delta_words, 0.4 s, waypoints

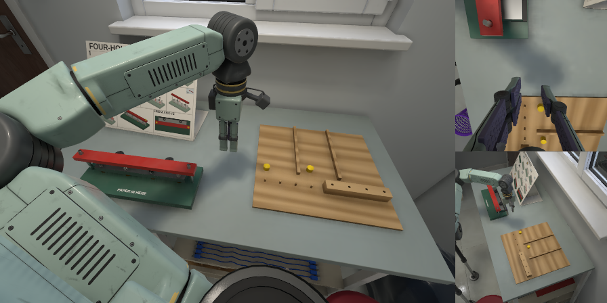R 6 360 382, -1 100 0, 16 0 99, 31. Base. Camera 505, 0 73 69, 100 0 0

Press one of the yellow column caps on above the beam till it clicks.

R right 94 down 34 away 9 tipaway 0 B500500500
